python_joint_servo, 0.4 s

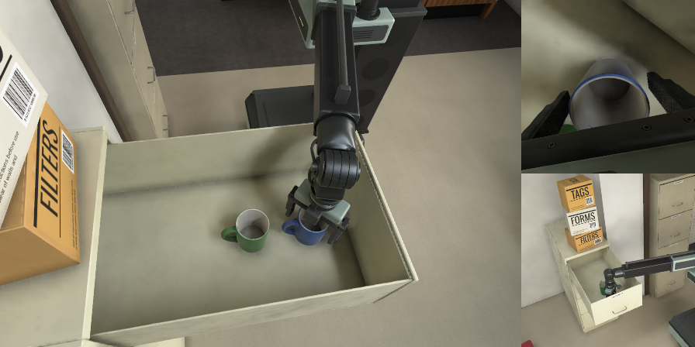R joints -74 309 0 -90 30, 274 798 47, 1 0 -100, -70 71 -1, 110. Torso joints 556. Camera 483 1082 791, -13 -51 -85, -98 17 5
arm.servo_j([-1.300, 0.309, -0.007, -1.572, 0.518])
arm.gripper.move(0.110)
torso.move(0.556)

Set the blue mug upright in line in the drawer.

arm.servo_j([-1.300, 0.309, -0.006, -1.572, 0.518])
torso.move(0.560)
